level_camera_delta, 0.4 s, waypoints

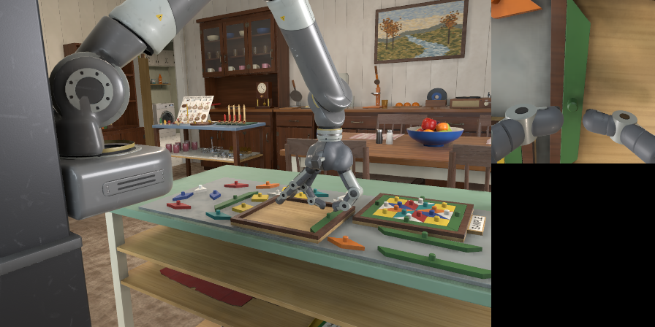R 199 303 906, 0 100 0, -83 0 56, 17, tips 0 -21 158, 30 125 157, 0 19 160, -30 125 157. Base. Camera 357, -1 19 98, 100 4 0

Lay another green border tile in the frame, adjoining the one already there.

R629485413502486504501t500500500i500500499m500500500r500500499 B500500500
